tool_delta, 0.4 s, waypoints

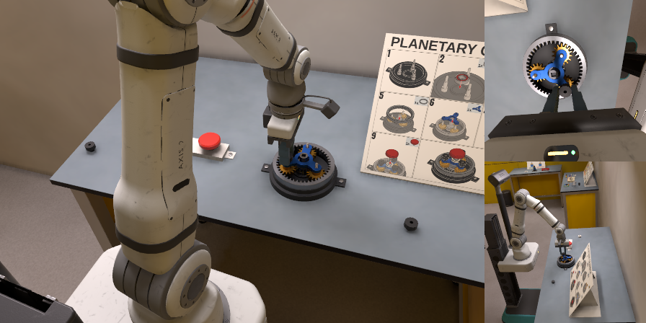R 49 633 661, 0 100 0, -34 0 -94, 24. Camera 710, -5 70 71, 100 7 0

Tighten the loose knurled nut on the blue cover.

R500501499500500598489
